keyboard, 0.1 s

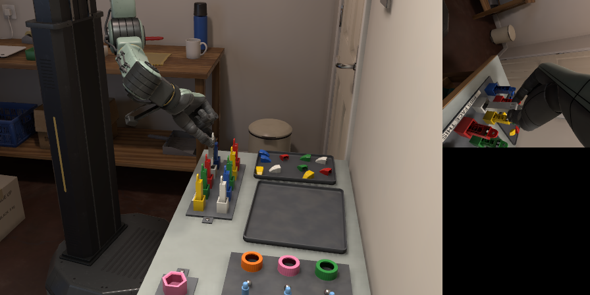R -25 503 1126, 63 77 -10, 16 0 99, 2, tips 19 41 148, 22 72 150, 8 53 77, -13 50 69. Base. Camera 617, 0 42 91, 100 -1 0

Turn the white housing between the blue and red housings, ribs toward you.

> r3 x2
